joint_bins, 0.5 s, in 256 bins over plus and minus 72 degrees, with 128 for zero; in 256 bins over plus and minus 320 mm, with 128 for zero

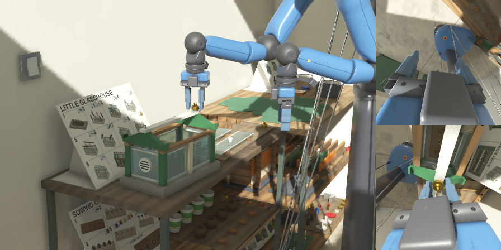R joints -36 30 74 0 -104 -47, 510 95 224, 0 0 -100, 99 -13 0, 35. L joints 15 -35 142 0 -107 -15, 212 251 216, 0 0 -100, 0 -100 0, 94. Torso joints 836. Base. Camera 384 2105 734, 7 -96 -28, -100 -8 1

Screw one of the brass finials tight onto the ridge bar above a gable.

128 128 128 128 127 30 96 128 128 128 128 128 128 255 128 128 128 128
